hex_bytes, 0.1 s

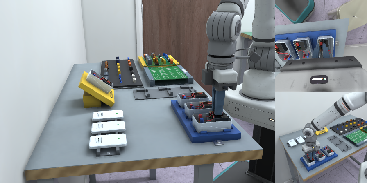R 210 314 700, 0 100 0, 10 0 -100, 10. Camera 1200, -1 34 94, 100 3 0

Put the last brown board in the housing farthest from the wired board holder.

7FE80280E806810801EFA
